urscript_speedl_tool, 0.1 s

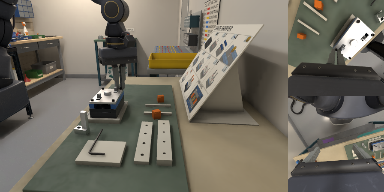R -372 -54 212, 0 100 0, 31 0 95, 110. L -82 182 581, -1 100 0, -91 -1 -42, 7. Base. Camera 266, 0 36 93, 100 1 0

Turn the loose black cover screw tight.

speedl(in_tool([0.000, 0.000, 0.000, 0.00, 0.00, 0.00]), a=5) # right
rq_move(0) # right
speedl(in_tool([0.000, 0.001, 0.000, 0.06, -0.04, 0.41]), a=5) # left
rq_move(255) # left
set_base([0.000, 0.000, 0.00])
